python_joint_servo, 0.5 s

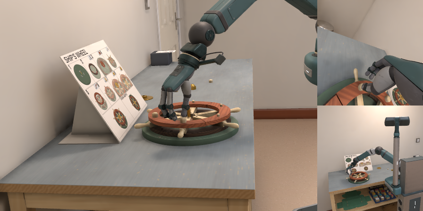R joints -46 51 70 23 0, 550 527 86, -1 -1 -100, 70 71 -1, 22, tips 15 29 125, 24 65 125, 6 65 125. Torso joints 597. Base. Camera 341 1669 417, 22 -94 -25, -98 -21 -7
arm.servo_j([-0.800, 0.888, 1.225, 0.397, 0.006])
arm.gripper.move(0.022)
arm.move_thumb(0.015, 0.029, 0.125)
arm.move_index(0.024, 0.065, 0.125)
arm.move_middle(0.006, 0.065, 0.125)
torso.move(0.597)
base.move(0.000, 0.000, 0.000)

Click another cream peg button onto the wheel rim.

arm.servo_j([-0.683, 0.681, 1.528, 0.297, 0.006])
arm.gripper.move(0.032)
arm.move_thumb(0.016, 0.023, 0.125)
arm.move_index(0.024, 0.070, 0.125)
arm.move_middle(0.006, 0.070, 0.125)
